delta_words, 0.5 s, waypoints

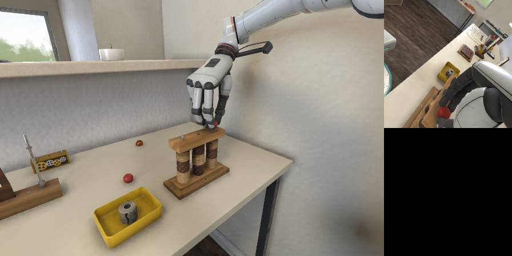R 60 178 525, 0 100 0, -69 0 -73, 21, tips 21 42 176, 34 84 178, 9 85 178, -14 61 79, -31 59 72. Base. Camera 360, 0 36 93, 100 1 0

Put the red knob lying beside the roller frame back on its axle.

R down 2 close 16t501516496i499493498m499492497r500500500l501500500 B500500500
